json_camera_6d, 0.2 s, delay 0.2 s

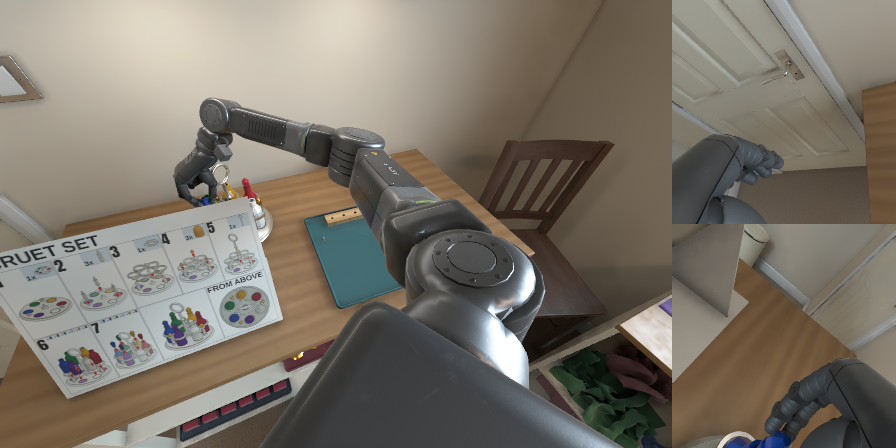R -336 -60 653, -2 68 73, -92 27 -28, 13, tips 16 31 125, 24 58 126, 6 60 126, -10 42 56, -22 42 51. L -581 32 150, -2 68 73, 81 44 -39, 96, tips 15 12 123, 21 -106 124, 4 -106 125, -13 -107 122, -28 -104 102. Base. Head -54 46. Camera 604, 2 -68 -73
{"right": {"position": [-0.336, -0.060, 0.653], "rotation": [0.386, 0.684, -0.619, -0.922, 0.269, -0.278], "gripper": 0.013, "thumb": [0.016, 0.031, 0.125], "index": [0.024, 0.058, 0.126], "middle": [0.006, 0.060, 0.126], "ring": [-0.010, 0.042, 0.056], "little": [-0.022, 0.042, 0.051]}, "left": {"position": [-0.581, 0.032, 0.150], "rotation": [0.587, -0.585, 0.560, 0.809, 0.441, -0.389], "gripper": 0.096, "thumb": [0.015, 0.012, 0.123], "index": [0.021, -0.106, 0.124], "middle": [0.004, -0.106, 0.125], "ring": [-0.013, -0.107, 0.122], "little": [-0.028, -0.104, 0.102]}, "base": [0.000, 0.000, 0.000], "head": [-0.943, 0.807]}

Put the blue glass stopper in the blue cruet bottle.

{"right": {"position": [-0.338, -0.055, 0.661], "rotation": [0.386, 0.684, -0.619, -0.922, 0.269, -0.278], "gripper": 0.000, "thumb": [0.017, 0.043, 0.121], "index": [0.023, 0.053, 0.124], "middle": [0.006, 0.054, 0.124], "ring": [-0.011, 0.043, 0.056], "little": [-0.022, 0.042, 0.051]}, "left": {"position": [-0.581, 0.032, 0.150], "rotation": [0.587, -0.585, 0.559, 0.809, 0.441, -0.389], "gripper": 0.096, "thumb": [0.015, 0.012, 0.123], "index": [0.021, -0.106, 0.124], "middle": [0.004, -0.106, 0.125], "ring": [-0.013, -0.107, 0.122], "little": [-0.028, -0.104, 0.102]}, "base": [0.000, 0.000, 0.000], "head": [-0.943, 0.807]}
